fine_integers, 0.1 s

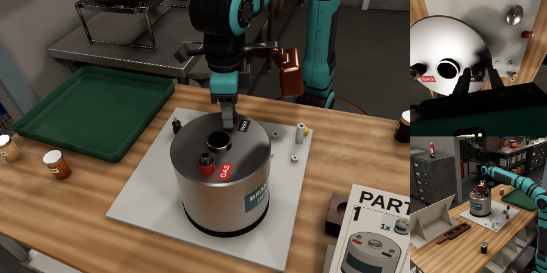R 701 13 221, 1 0 -100, -90 -44 -1, 38. Base. Camera 1112 295 652, -54 -47 -70, -57 82 -11
70087,1311,22077,-26650,16526,-103,3782,0,0,0

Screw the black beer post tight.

70088,1326,22088,-26767,16437,-79,3782,3,-3,0
